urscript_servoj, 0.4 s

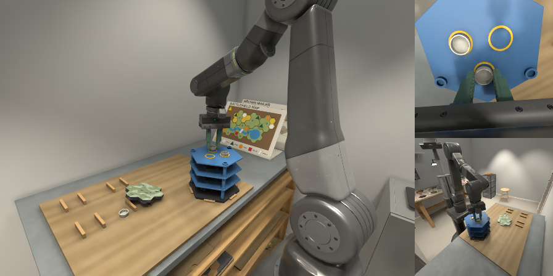R joints 5 27 87 0 66 19, 511 -104 185, 0 0 -100, 41 91 0, 28. Torso joints 464. Base. Camera -3 402 458, 70 -64 -32, -66 -75 5
servoj([0.0874, 0.4647, 1.5237, 0.0047, 1.1517, 0.3364])
rq_move(191)
set_torso([0.464])
set_base([0.000, 0.000, 0.0000])

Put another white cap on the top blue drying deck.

servoj([0.0837, 0.4648, 1.5266, 0.0049, 1.1486, 0.3401])
rq_move(199)
